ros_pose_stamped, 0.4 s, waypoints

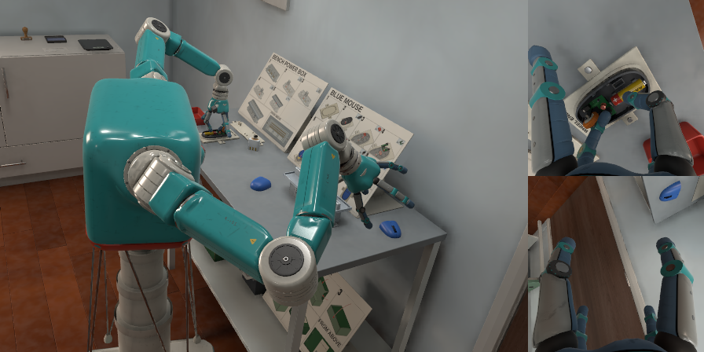R 521 -315 270, 77 -5 -64, 60 38 70, 126, tips 0 -73 123, 72 0 123, 0 72 123, -72 0 123. L 296 593 34, -9 -4 -100, -91 -40 10, 27, tips 0 21 122, 94 0 110, 0 -19 122, -95 0 110. Base. Camera -8 -1124 795, 25 84 -48, 97 -24 10
right_pose: {position: {x: 0.5212, y: -0.3149, z: 0.2699}, orientation: {x: 0.510, y: 0.747, z: 0.219, w: 0.366}}
right_gripper: {position: 0.1261}
right_thumb: {thumb_x: 0.0000, thumb_y: -0.0726, thumb_z: 0.1232}
right_index: {index_x: 0.0724, index_y: 0.0000, index_z: 0.1233}
right_middle: {middle_x: 0.0000, middle_y: 0.0724, middle_z: 0.1233}
right_ring: {ring_x: -0.0724, ring_y: 0.0000, ring_z: 0.1233}
left_pose: {position: {x: 0.2963, y: 0.5926, z: 0.0340}, orientation: {x: 0.837, y: -0.546, z: -0.025, w: 0.042}}
left_gripper: {position: 0.0269}
left_thumb: {thumb_x: 0.0000, thumb_y: 0.0210, thumb_z: 0.1223}
left_index: {index_x: 0.0943, index_y: 0.0000, index_z: 0.1103}
left_middle: {middle_x: 0.0000, middle_y: -0.0193, middle_z: 0.1221}
left_ring: {ring_x: -0.0951, ring_y: 0.0000, ring_z: 0.1096}
base: {forward: 0.0000, left: 0.0000, turn_left: 0.000}

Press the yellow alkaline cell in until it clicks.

right_pose: {position: {x: 0.5220, y: -0.3136, z: 0.2701}, orientation: {x: 0.510, y: 0.748, z: 0.218, w: 0.365}}
right_thumb: {thumb_x: 0.0000, thumb_y: -0.0725, thumb_z: 0.1232}
right_index: {index_x: 0.0723, index_y: 0.0000, index_z: 0.1233}
right_ring: {ring_x: -0.0723, ring_y: 0.0000, ring_z: 0.1233}
left_pose: {position: {x: 0.2967, y: 0.5926, z: 0.0359}, orientation: {x: 0.836, y: -0.547, z: -0.025, w: 0.042}}
left_gripper: {position: 0.0405}
left_thumb: {thumb_x: 0.0000, thumb_y: 0.0260, thumb_z: 0.1243}
left_index: {index_x: 0.0967, index_y: 0.0000, index_z: 0.1079}
left_middle: {middle_x: 0.0000, middle_y: -0.0283, middle_z: 0.1242}
left_ring: {ring_x: -0.0968, ring_y: 0.0000, ring_z: 0.1080}
